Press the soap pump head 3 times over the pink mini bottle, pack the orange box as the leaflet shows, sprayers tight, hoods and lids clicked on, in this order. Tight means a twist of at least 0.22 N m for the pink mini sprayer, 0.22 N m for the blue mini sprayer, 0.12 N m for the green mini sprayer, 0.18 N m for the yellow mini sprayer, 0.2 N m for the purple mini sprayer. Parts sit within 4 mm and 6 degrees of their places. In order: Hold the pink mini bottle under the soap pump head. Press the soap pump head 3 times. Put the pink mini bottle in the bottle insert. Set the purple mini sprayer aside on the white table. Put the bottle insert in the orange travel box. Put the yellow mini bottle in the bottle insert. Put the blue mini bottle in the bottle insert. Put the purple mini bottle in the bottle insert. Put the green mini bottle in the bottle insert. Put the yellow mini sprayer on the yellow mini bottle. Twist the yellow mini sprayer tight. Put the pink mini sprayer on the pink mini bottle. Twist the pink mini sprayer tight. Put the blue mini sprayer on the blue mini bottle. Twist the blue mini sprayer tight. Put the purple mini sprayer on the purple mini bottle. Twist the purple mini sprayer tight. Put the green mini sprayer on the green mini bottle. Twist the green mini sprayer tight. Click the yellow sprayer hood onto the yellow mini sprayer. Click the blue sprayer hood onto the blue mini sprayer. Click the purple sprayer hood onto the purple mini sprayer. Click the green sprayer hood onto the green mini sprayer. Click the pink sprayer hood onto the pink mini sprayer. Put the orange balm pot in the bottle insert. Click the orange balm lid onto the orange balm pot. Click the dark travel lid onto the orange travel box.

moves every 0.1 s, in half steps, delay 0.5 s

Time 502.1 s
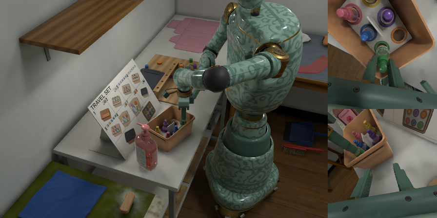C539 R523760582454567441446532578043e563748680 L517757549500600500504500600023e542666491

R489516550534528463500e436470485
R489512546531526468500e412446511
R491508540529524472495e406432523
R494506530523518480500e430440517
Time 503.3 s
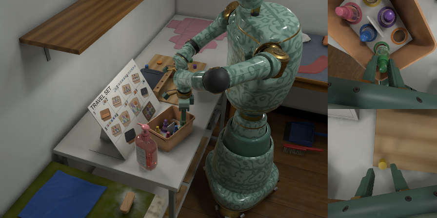C539 R518768607500600500504500600035e537733675 L517758549500600501503499600023e542667491

R505532498 L504526497
R503532499 L503530499500500500500
R500526500 L502528501
R499520502 L502524501
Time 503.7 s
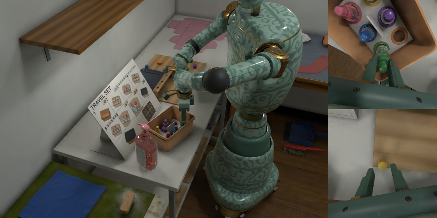C539 R518770607500600500504500600035e537734675 L517758549500600501503499600023e542667491

R502514501 L502518501
L500512500
R500502500
hold
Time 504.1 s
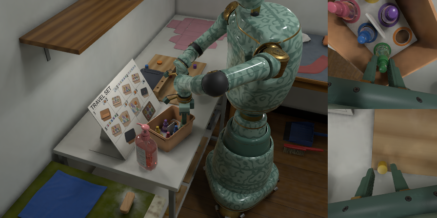C539 R519776607500600500504500600035e542738674 L517764549501600501503499600023e541671492

hold
R501498498500502500465 L502500501500500500514
L502500501500500500506
hold
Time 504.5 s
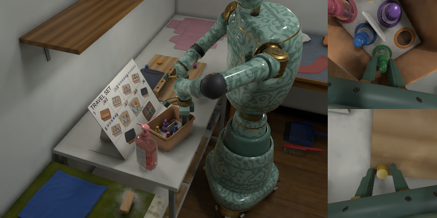C539 R519779607500600500504500600035e544740674 L517769549501600501503499600023e540674492

R502500501 L500500500
L500498500
L501492498
L501484498
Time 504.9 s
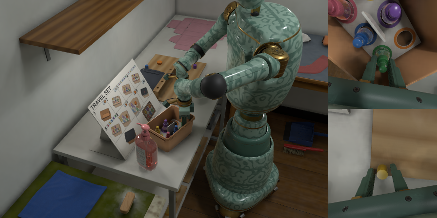C539 R519779607500600500504500600020e544740674 L517769549501600501503499600036e540674492

L500474500
L502464501
L502458501
L500458500
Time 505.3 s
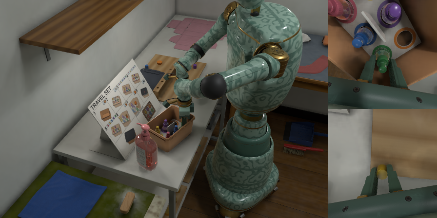C539 R519780607500600500504500600020e544740674 L517769549501600501503499600029e541673492

L500470500
L500482500
L500490500
hold
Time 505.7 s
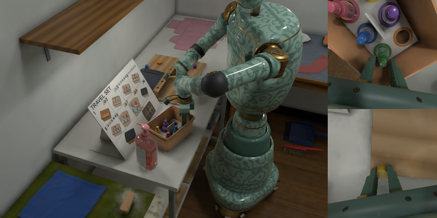C539 R519780607500600500504500600020e544740674 L518762549501600501503499600029e542669491

hold
hold
R500488500e497500496 L502492501
R500476500 L502484501
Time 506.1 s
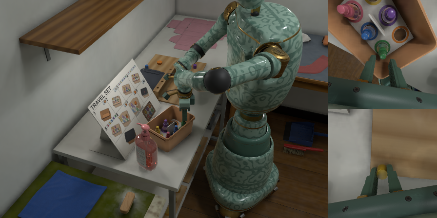C539 R519780607500600500504500600020e544740674 L517756548501600501503499600029e543666490

R500456500 L500474500
R502438501 L500470500
R502424501e431432513 L500474500
R502416501 L502480501
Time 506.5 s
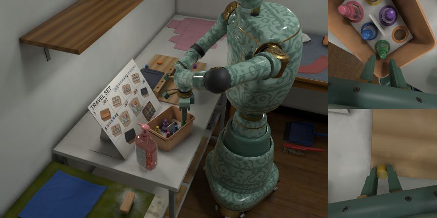C539 R519779607500600500504500600020e544740674 L517756548501600501503499600029e543666490

R501418503
R502430501 L500496500
R500450500501500498500
R500468500
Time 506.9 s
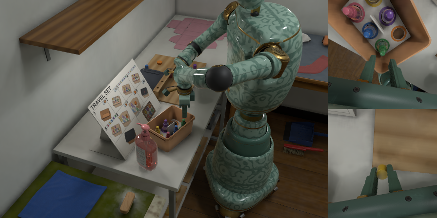C539 R519771607499600500504500600020e538735675 L517751549501600501503499600029e544663489

R502484501
R502494501
hold
hold
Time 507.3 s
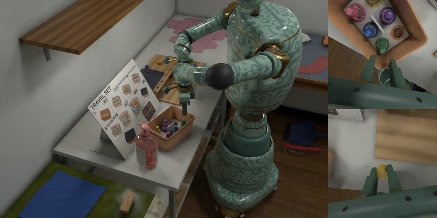C539 R519754607499600500504501600020e525719677 L518749549501600501503499600029e545662489

hold
B502505500
B507513500
B512522500
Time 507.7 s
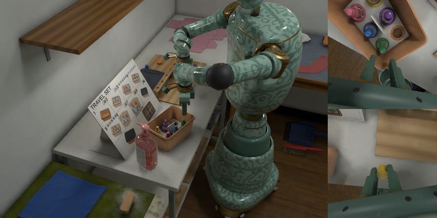C539 R519750607500600500504500600020e523715677 L517749549501600501503499600029e545662489

B517530500
B520536499
L501500498 B522540499
B523543499
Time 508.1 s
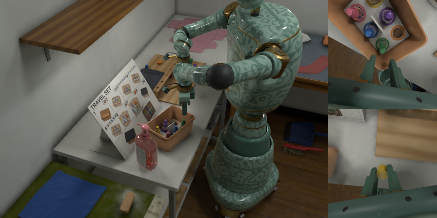C539 R519749606500600499504501600020e522715674 L517749548501600501503499600029e543662487

B523542500
B521539500
B518533500
B515527499
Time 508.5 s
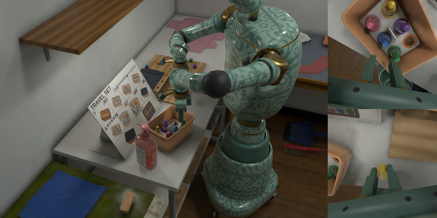C539 R514750593500600500505500600020e518715663 L512749535501600501503499600029e539662475

B510518500
B505509500
hold
hold
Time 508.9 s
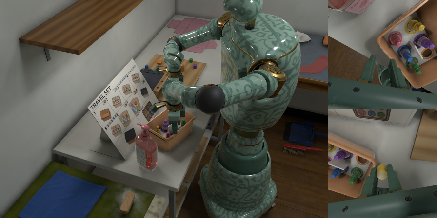C539 R506750574500600500505500600020e510715644 L505749515501600501503499600029e532662456

hold
hold
hold
hold
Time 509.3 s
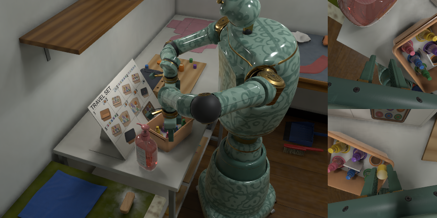C539 R503750565500600500505500600020e507715635 L501749507501600501503499600029e528662447

R498500495500510500500 L500494496500496500500
R494500486500520500500 L500488487500490500500
R488498474500536500500 L499480475500484500500
R482498464500554500500 L498472468500476500500
